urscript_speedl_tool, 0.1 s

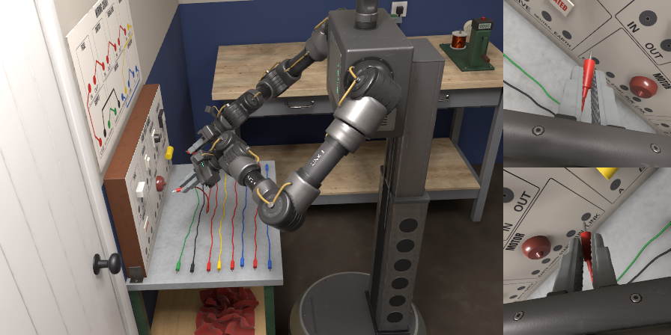R -258 948 1595, -78 63 -3, 35 47 81, 11. L -258 926 1331, -76 65 -4, -36 -36 86, 11. Base. Camera 1128, -3 54 84, 100 5 0

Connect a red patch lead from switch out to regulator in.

speedl(in_tool([-0.013, -0.136, -0.061, 0.59, -0.33, 0.01]), a=5) # right
rq_move(255) # right
speedl(in_tool([-0.009, 0.077, -0.045, -0.67, -0.25, -0.02]), a=5) # left
rq_move(255) # left
set_base([0.000, 0.000, 0.00])
